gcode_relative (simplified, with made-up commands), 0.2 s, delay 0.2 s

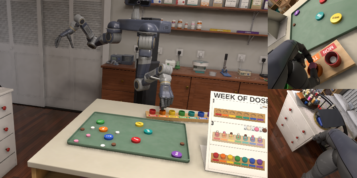R 420 -370 1101, 0 0 -100, 97 -26 0, 96, tips 15 -12 123, 21 106 124, 4 106 125, -13 107 122, -28 104 102. L 172 510 847, 1 0 -100, -56 -83 0, 6, tips 18 -32 106, 18 -61 108, 7 -45 64, -10 -43 57, -22 -42 52. Base. Camera 1013 1368 1290, -57 -77 -27, -81 58 7

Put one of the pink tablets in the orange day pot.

T2 G91 G1 X0.0 Y0.0 Z0.0 A0.0 B0.0 C0.0 S0.0
